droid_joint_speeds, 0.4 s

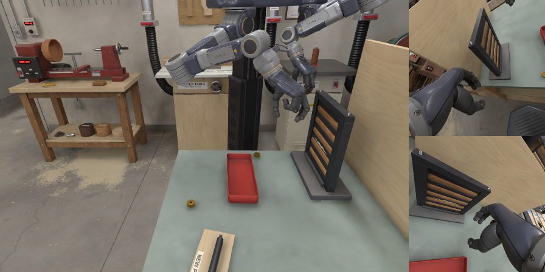R joints 79 66 -78 108 76 -72 -12, 453 -281 274, 0 -1 -100, 82 57 -1, 45, tips 15 17 124, 24 77 125, 6 77 126, -10 41 66, -21 39 60. L joints -14 106 -115 132 65 -92 150, 252 3 248, 0 0 -100, -100 0 0, 33, tips 15 -23 124, 23 -71 125, 6 -70 125, -10 -41 66, -22 -39 59. Torso joints 691. Base. Camera 945 -838 578, -78 42 -47, 48 87 -3

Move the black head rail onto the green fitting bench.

[-0.71, 0.30, 0.21, -0.09, 0.25, -0.09, 0.14, 0.53, 0.000, 0.000, 0.000, 0.000, 0.000, 0.000, 0.000, 0.000, 0.000, 0.000, 0.000, 0.000, 0.000, 0.000, 0.000, 0.00, 0.00, -0.01, 0.00, -0.01, 0.00, 0.01, 0.65, 0.000, 0.000, 0.000, 0.000, 0.000, 0.000, 0.000, 0.000, 0.000, 0.000, 0.000, 0.000, 0.000, 0.000, 0.000, 0.002, 0.000, 0.000, 0.000]
